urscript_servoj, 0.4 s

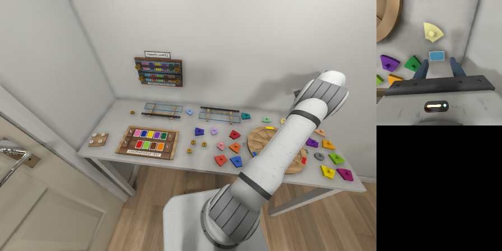R joints 54 55 55 0 70 44, 478 -576 872, 1 -1 -100, 99 -14 1, 55. Torso joints 415. Base. Camera 1 138 1444, 65 -10 -75, -15 -99 0
servoj([0.9449, 0.9565, 0.9591, 0.0029, 1.2168, 0.7668])
rq_move(127)
set_torso([0.415])
set_base([0.000, 0.000, 0.0000])

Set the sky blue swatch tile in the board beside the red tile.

servoj([0.9500, 0.9636, 1.0236, 0.0028, 1.1455, 0.7703])
set_base([0.000, 0.000, 0.0002])
